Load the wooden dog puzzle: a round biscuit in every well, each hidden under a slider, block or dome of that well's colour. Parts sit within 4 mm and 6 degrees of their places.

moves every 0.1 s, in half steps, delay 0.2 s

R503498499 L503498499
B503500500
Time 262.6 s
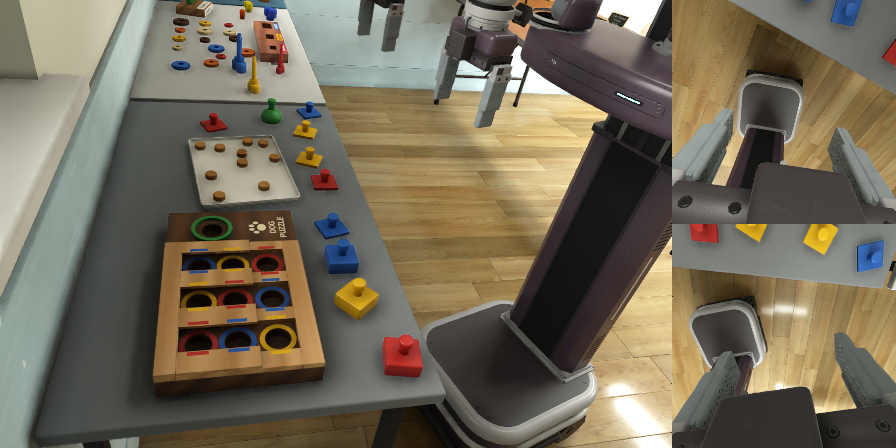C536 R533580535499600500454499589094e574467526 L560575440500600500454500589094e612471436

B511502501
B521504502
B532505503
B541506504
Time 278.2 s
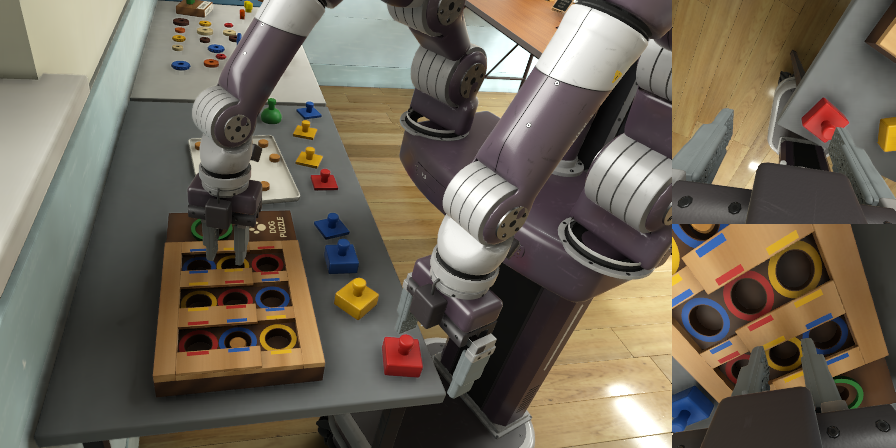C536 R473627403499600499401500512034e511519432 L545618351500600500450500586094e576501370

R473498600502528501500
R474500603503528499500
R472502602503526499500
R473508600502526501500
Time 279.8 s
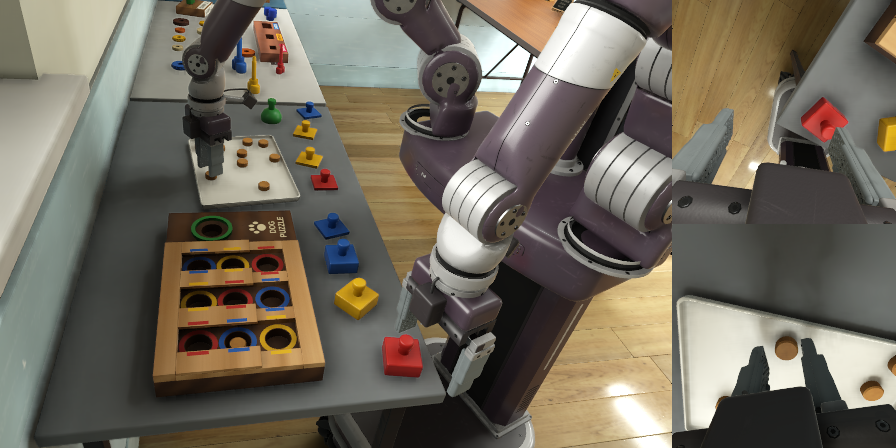C536 R452639481501600499433501575034e495527476 L545618351500600500450500586094e576501370

hold
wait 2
R502496497
hold
hold
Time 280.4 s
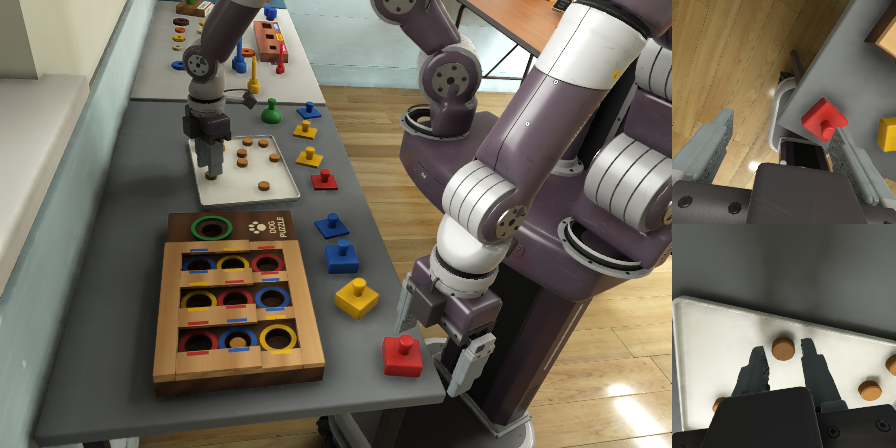C536 R452639482500600500433500575034e494528476 L545618351500600500450500586094e576501370

hold
R504506500
R504514500
R503514502
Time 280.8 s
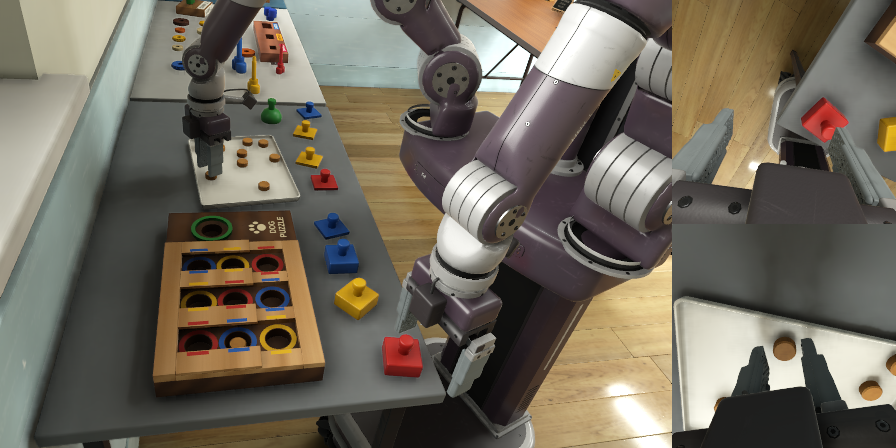C536 R452639481500600500433500575034e495527476 L545618351500600500450500586094e576501370

R502508501
hold
hold
R503498499500500500486
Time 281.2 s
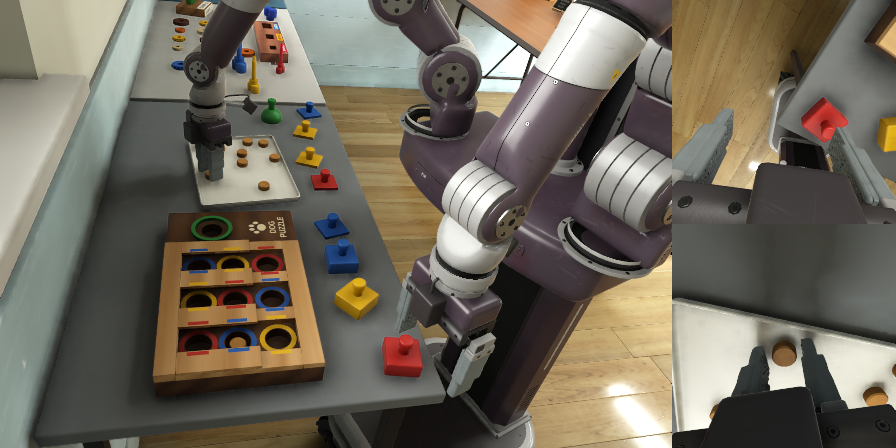C536 R452642481500600500433500575034e494529476 L545618351500600500450500586094e576501370

hold
hold
hold
R503498499499500502496
hold
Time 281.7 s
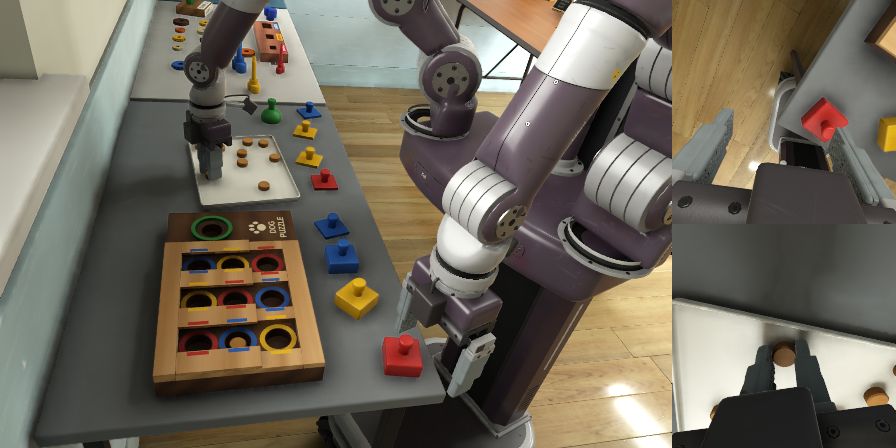C536 R452642481500600500433500575023e493529476 L545618351500600500450500586094e576501370

hold
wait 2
R502494501
R503486499
R503478495
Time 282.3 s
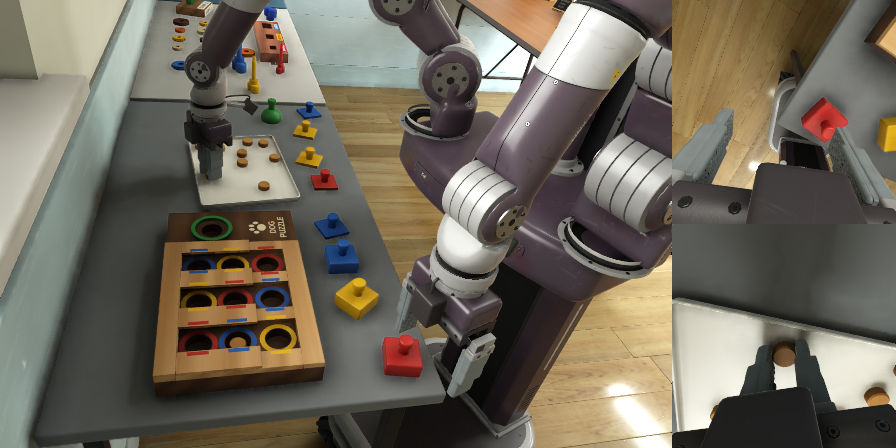C536 R452642481500600499433500575023e494529476 L545618351500600500450500586094e576501370

R510470478502494501500
R519462458500488500500
R529458433500482500500
R536458412500476500500
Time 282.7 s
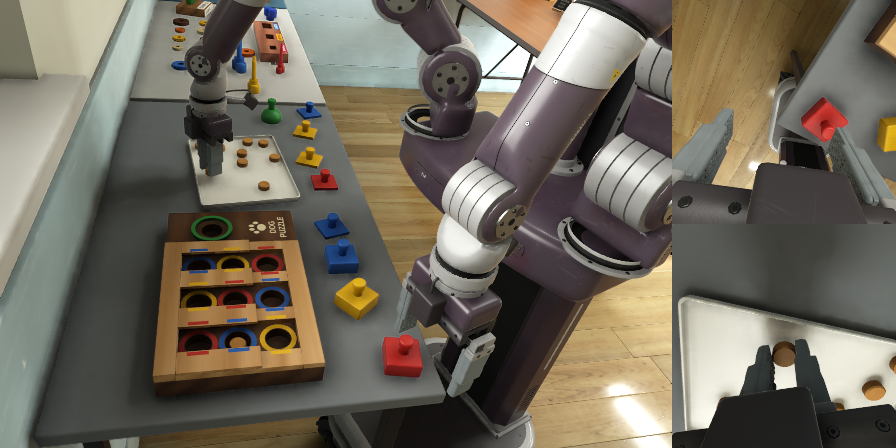C536 R453638479499600500432500573023e496526475 L545618351500600500450500586094e576501370

R542462402500474500500
R543468400499474497500
R543478400499472497500
R543488400498472499500
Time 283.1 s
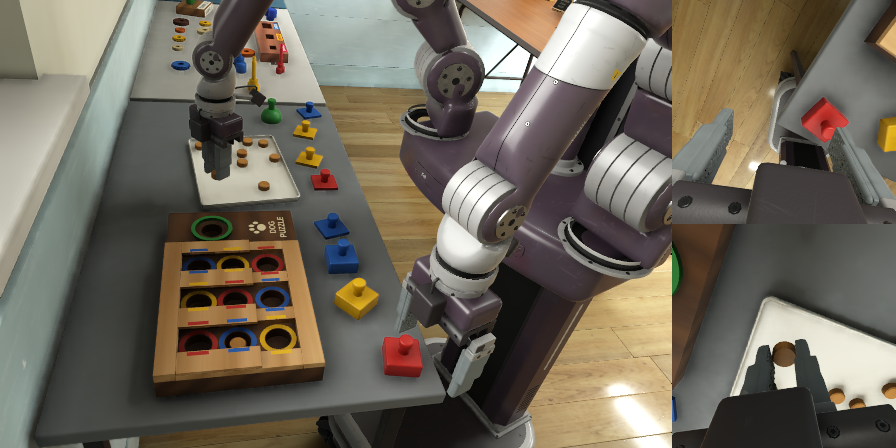C536 R460630462499600501421499562023e502517464 L545618351500600500450500586094e576501370

R543494400498472499500
R543498400498472499500e516492443 Le502500501
R543500400498472499500
R541500399497474501500
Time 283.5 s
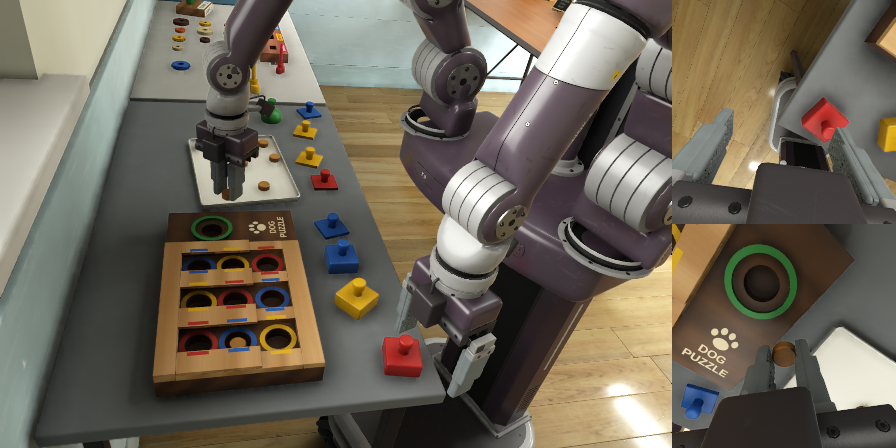C536 R468626440499600501410499544023e508514452 L545618351500600500450500586094e576501370

R542498397497474498500
R542498397497472498500
R541500399498472499500
R541500399498472499500
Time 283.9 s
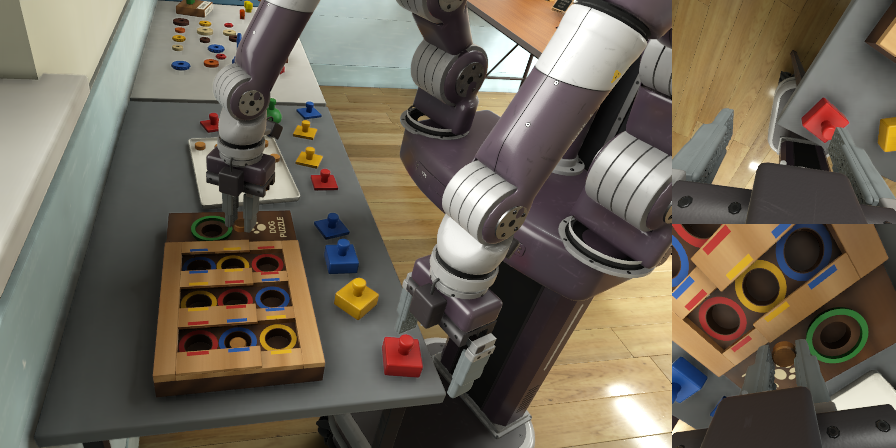C536 R477627418500600501403499525023e513514439 L545618351500600500450500586094e577501370

R541498399497472501500
R543498400497472501500
R541500399498472499500
R539502403498474499500
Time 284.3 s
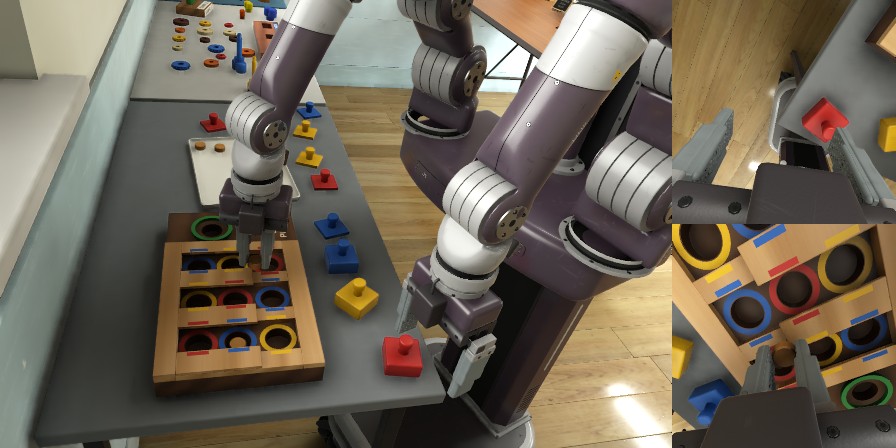C536 R486627396500600500400499504023e518517427 L545618351500600500450500586094e577501370

R533506418498478499500
R528512435497482501500
R517528461497490501500
R506538485498496499500
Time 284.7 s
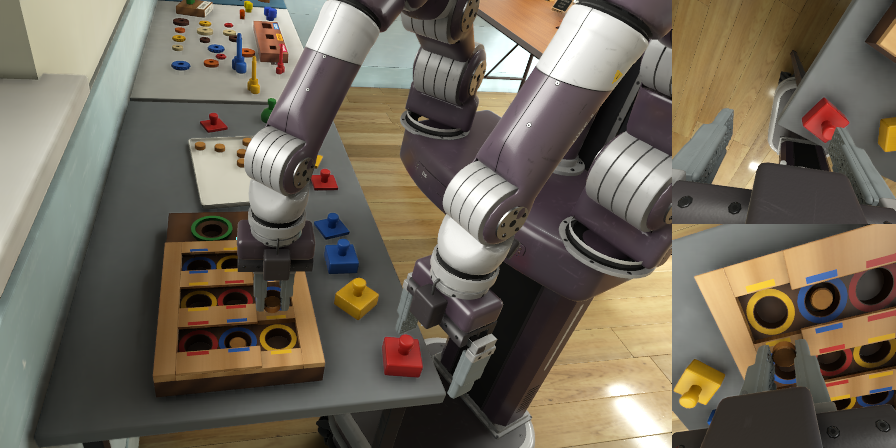C536 R494627376500600501401500485023e523522417 L545618351500600500450500586094e577501370

R502534497498498499500
R500520500
R501510503
R501504503500500500510
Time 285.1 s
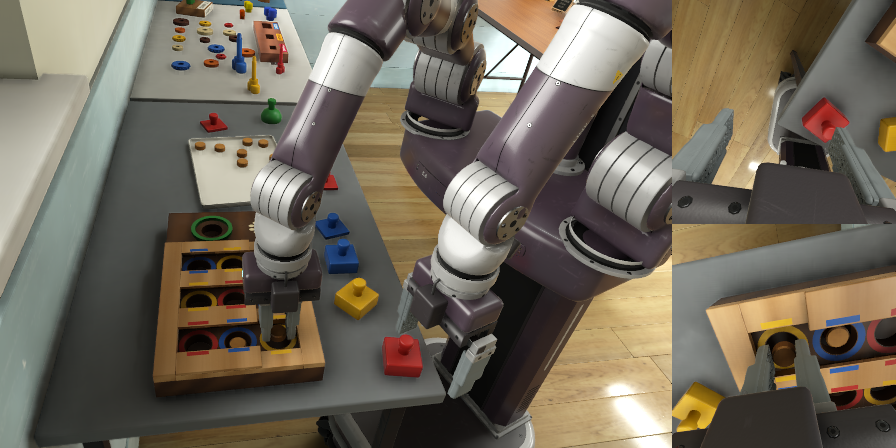C536 R496634370500600500402500480023e523529412 L545618351500600500450500586094e577501370

R501502503500500500505
hold
hold
hold
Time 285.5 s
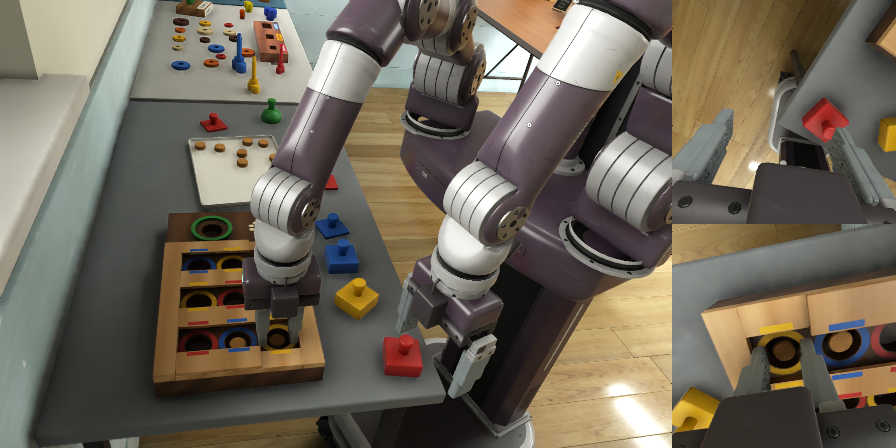C536 R496636370500600500402500480028e523530411 L545618351500600500450500586094e577501370

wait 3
R501498503
hold
hold
R501496503
R501492503
R501482503
R501472507
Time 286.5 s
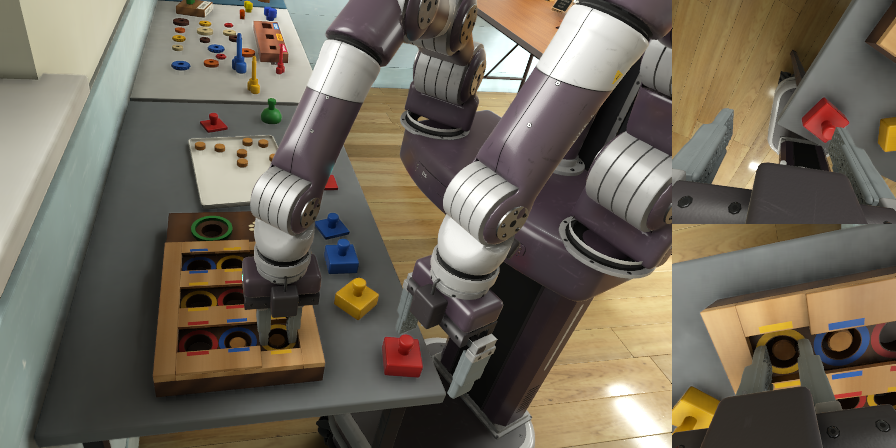C536 R496635370500600500402500480028e523529412 L545618351500600500450500586094e577501370

R496464523
R491462543
R484468569
R479478589500500500506
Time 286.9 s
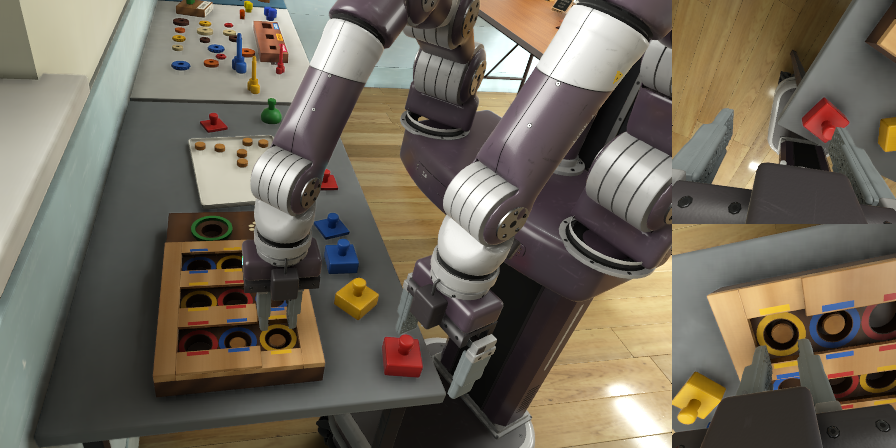C536 R495629374500600499402500480028e524525414 L545618351500600500450500586094e577501370

R478488600
R476494604
R476498604
R476498604
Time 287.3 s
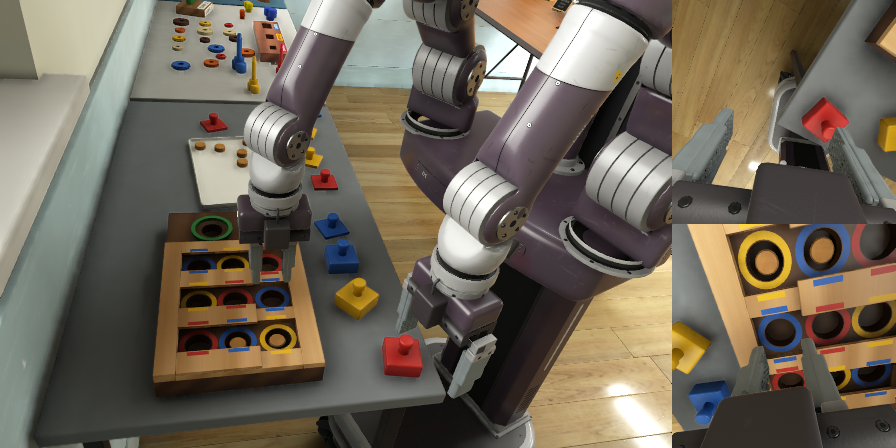C536 R491626393500600499402500480034e522516425 L545618351500600500450500586094e577501370

R476498604
R476498604
R478500605
R476504604
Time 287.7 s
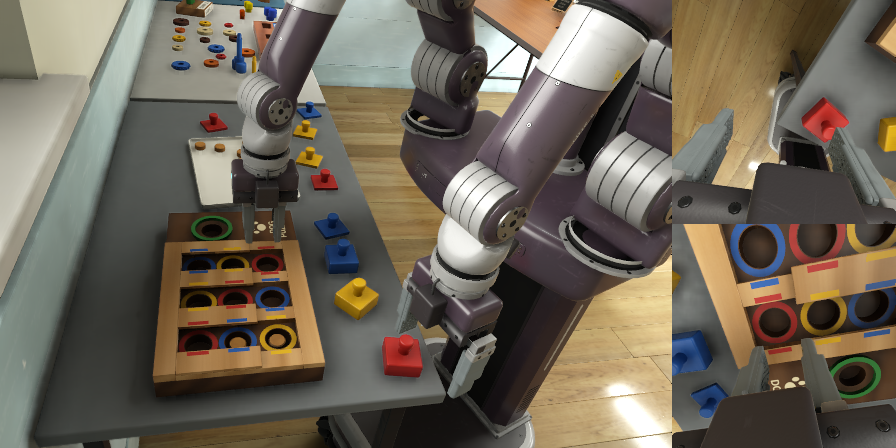C536 R485625415500600499402500480034e518512437 L545618351500600500450500586094e577501370

R477508602
R477512602
R476516604
R478520605
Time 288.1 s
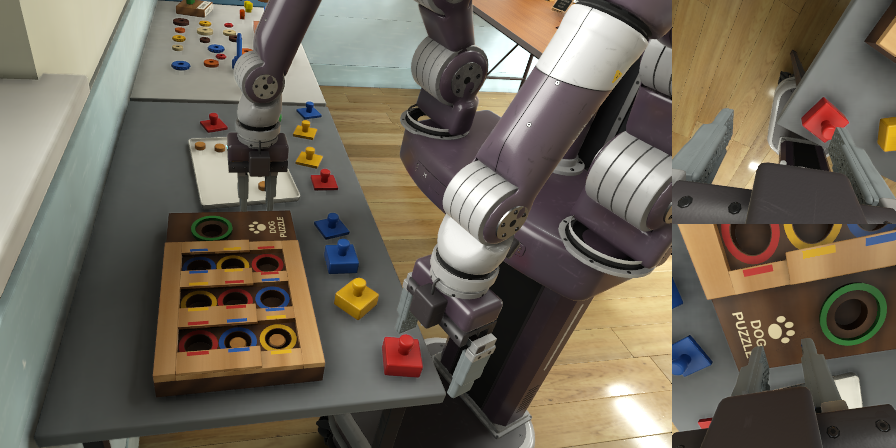C536 R480627437500600499402500480034e514510449 L545618351500600500450500586094e577501370

R476522604
R476522604
R477522602
R477522602
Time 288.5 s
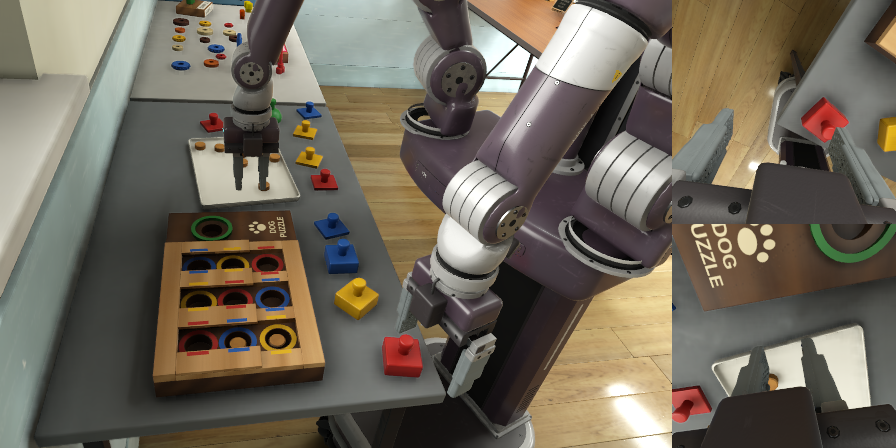C536 R475631460500600499402500480034e508513462 L545618351500600500450500586094e577501370

R476522604
R477520602
R477516593
R480510580
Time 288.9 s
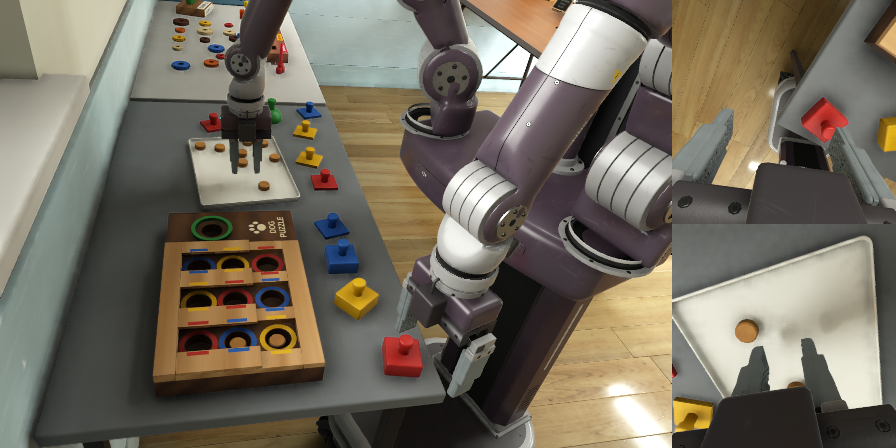C536 R470636482500600499402500480034e503518475 L545618351500600500450500586094e577501370

R487506555
R495502529
R500500512
hold
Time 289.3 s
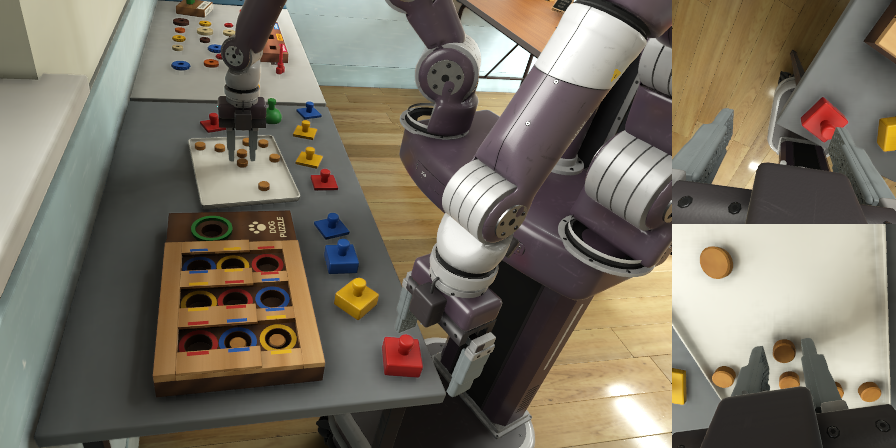C536 R466639497500600500402500480034e501522486 L545618351500600500450500586094e577501370

R500498500500500500500
hold
hold
hold
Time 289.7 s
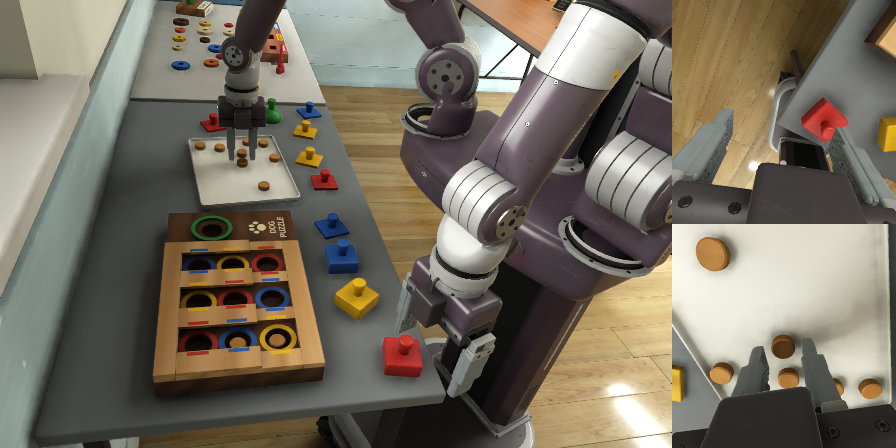C536 R466639497500600500402500480034e501523487 L545618351500600500450500586094e576502370

hold
R503496499
R504496498
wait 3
R503508499
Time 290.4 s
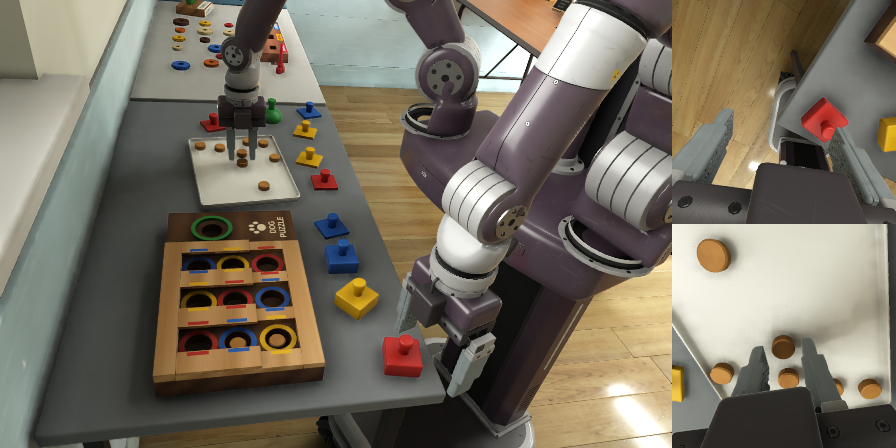C536 R466639497500600500402500480034e501523486 L545618351500600500450500586094e576502370

R504516500
R503514502
R502506501
R503502499
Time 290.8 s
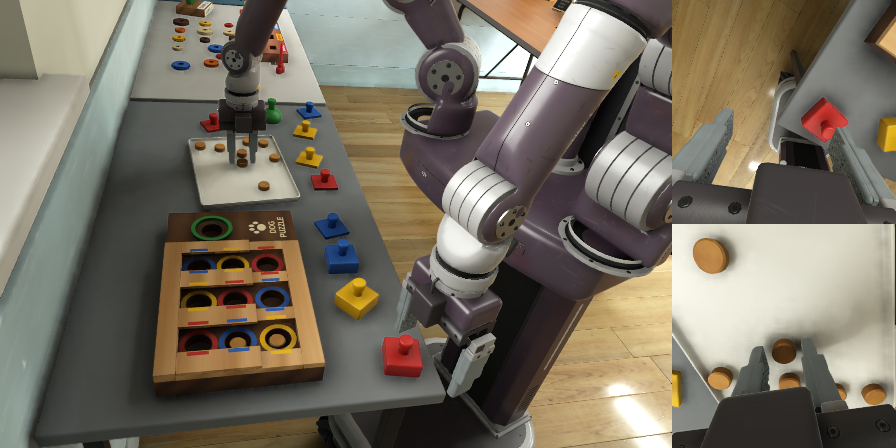C536 R466641497500600500402500480034e500524487 L545618351500600500450500586094e576502370

hold
R503498499500500500486
hold
hold
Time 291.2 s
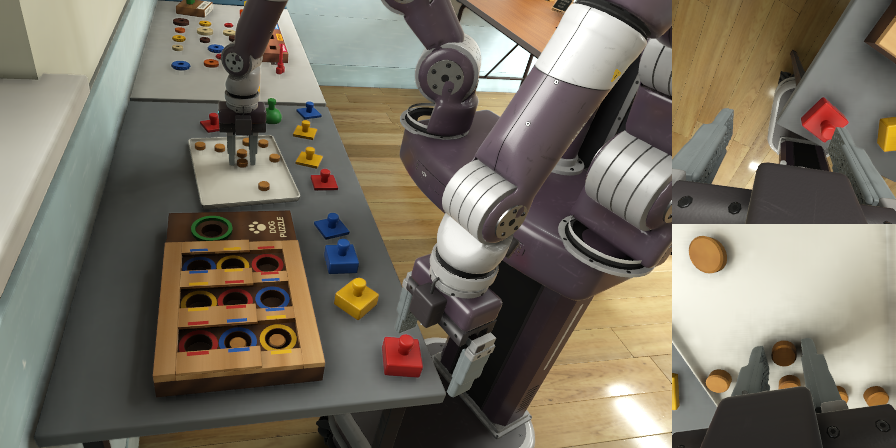C536 R466642497500600500402500480034e500525487 L545618351500600500450500586094e577501370

R503498499
R503498499500500500496
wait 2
R503488499
R503474495
R501450478
R499430458
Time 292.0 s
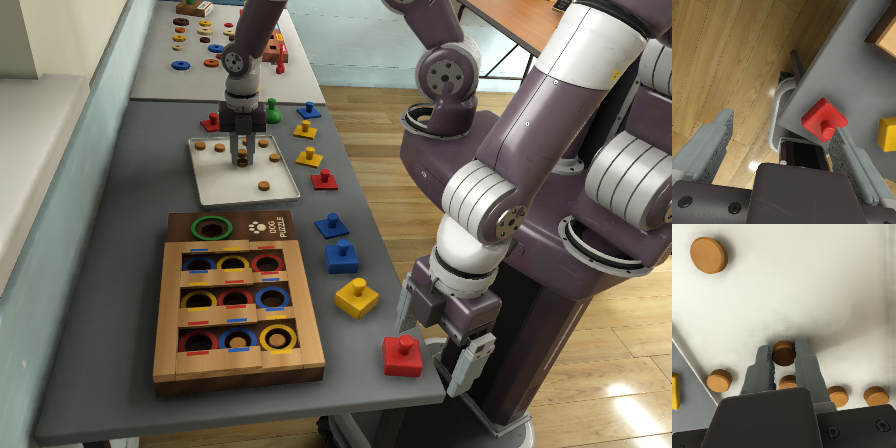C536 R466641497500600500402500480023e500524487 L545618351500600500450500586094e576502370

R500432431
R497448411
R497472400
R498490398
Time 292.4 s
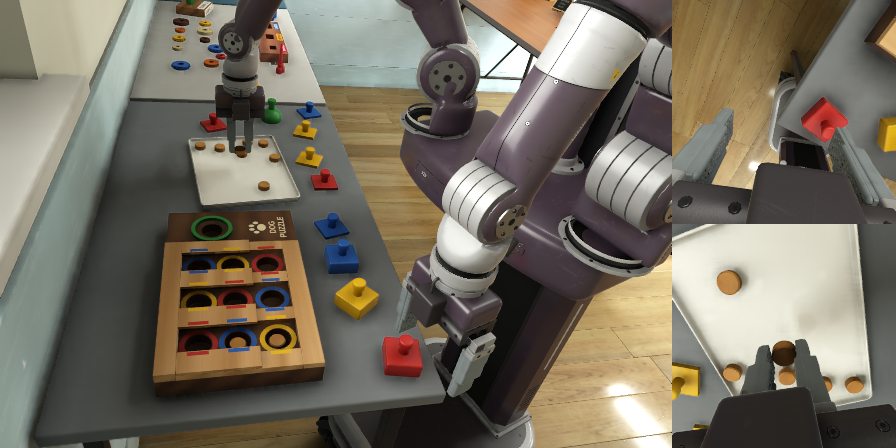C536 R466629488500600500402500480023e505515480 L545618351500600500450500586094e576502370

R498496398
R498498398
R499498396
R499498396
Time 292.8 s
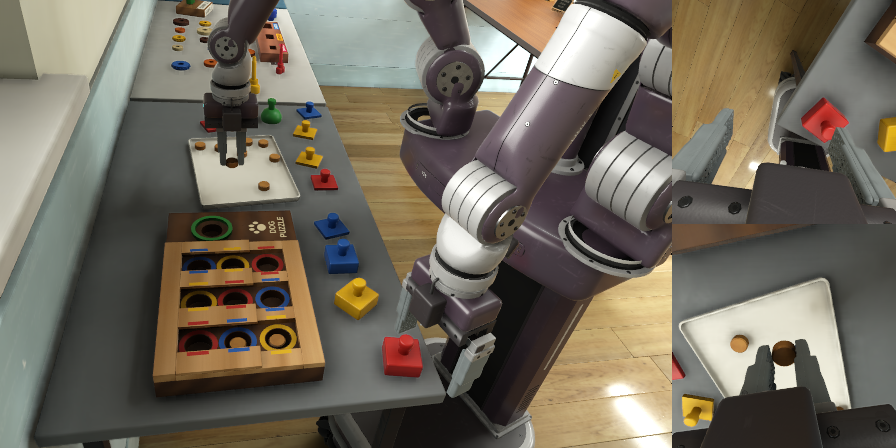C536 R465626466500600500402500480023e506513467 L545618351500600500450500586094e576502370

R496498397
R496500397
R497500395
R499500396
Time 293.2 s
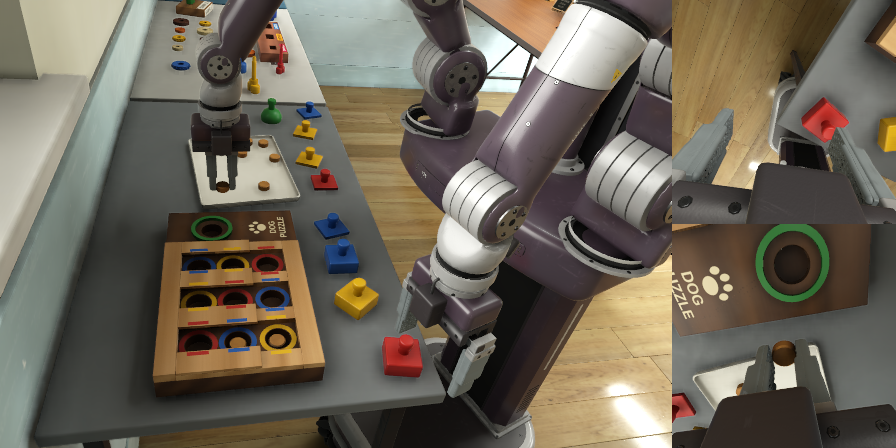C536 R464625444500600500402500480023e506514455 L545618351500600500450500586094e577501370

R496504397
R495508399
R498514407
R498518418
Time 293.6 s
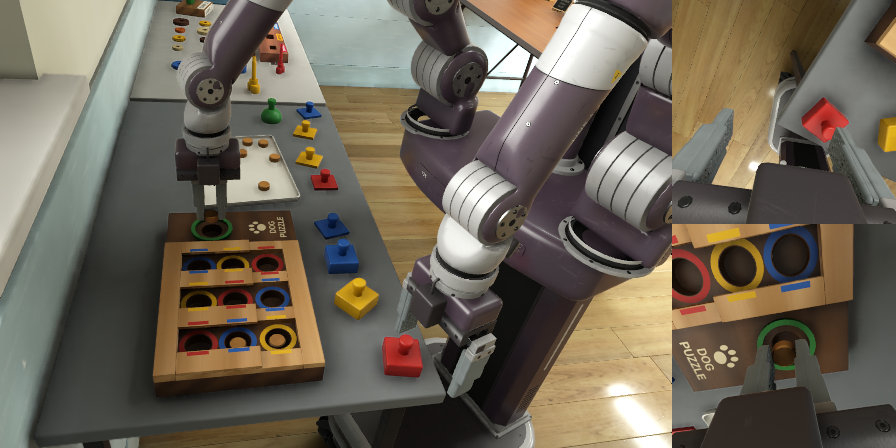C536 R463626422500600500402500480023e506519442 L545618351500600500450500586094e577501370

R499514444
R501508470
R501502489499502502500
hold
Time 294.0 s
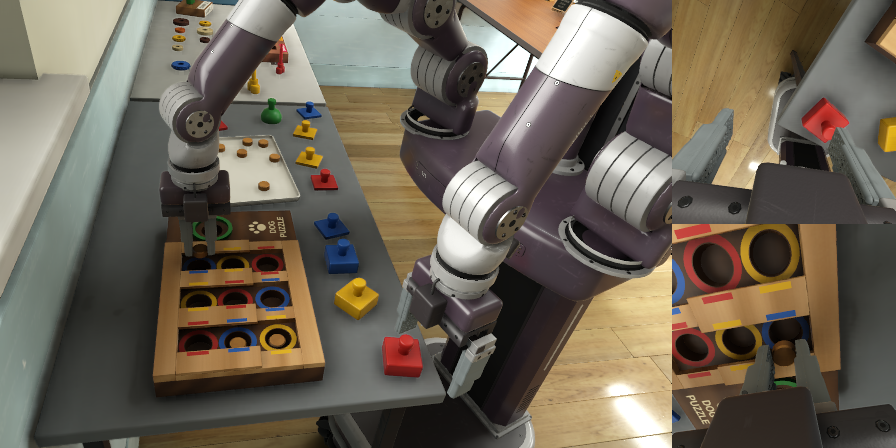C536 R462629405500600500402500480023e505525433 L545618351500600500450500586094e577501370

hold
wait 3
R501500503
hold
hold
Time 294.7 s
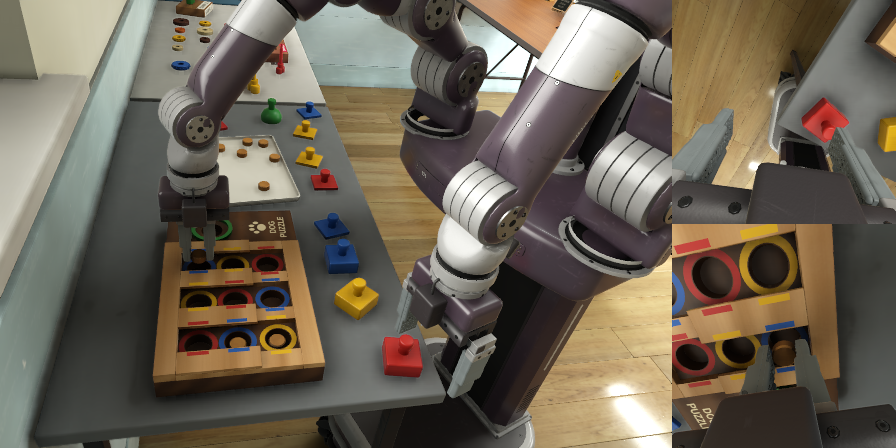C536 R462630403500600499402500480023e505526432 L545618351500600500450500586094e577501370

hold
R502508501
R501518503
R501524503
R502524501499500502500
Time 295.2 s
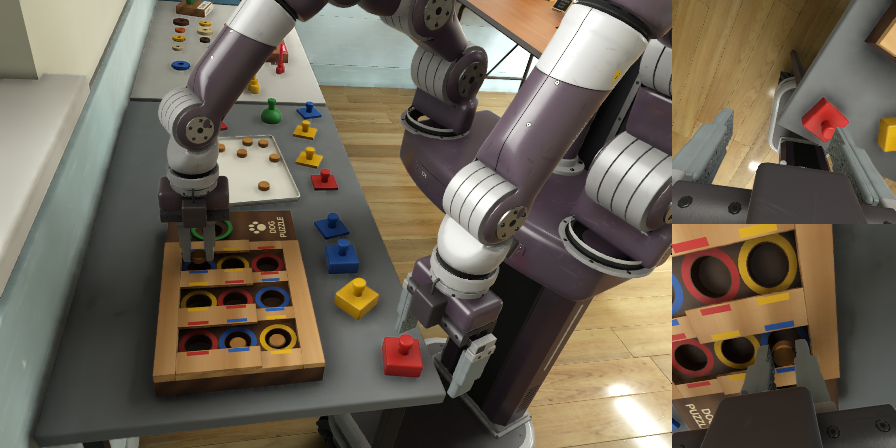C536 R462631403500600499402500480023e505527432 L545618351500600500450500586094e577501370

R502516501
R502506501500500500510
R502502501500500500505
hold
